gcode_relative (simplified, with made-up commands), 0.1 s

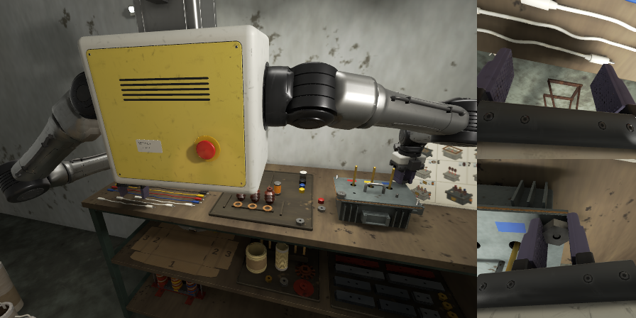R 476 -623 128, 0 0 -100, 21 -98 0, 27. L 311 441 61, 0 0 -100, 0 -100 0, 94. Base. Camera -451 -207 573, 90 22 -38, 22 -97 -4

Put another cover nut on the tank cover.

T1 G91 G1 X0.0 Y0.0 Z0.0 A0.0 B0.0 C-0.6 S36.8
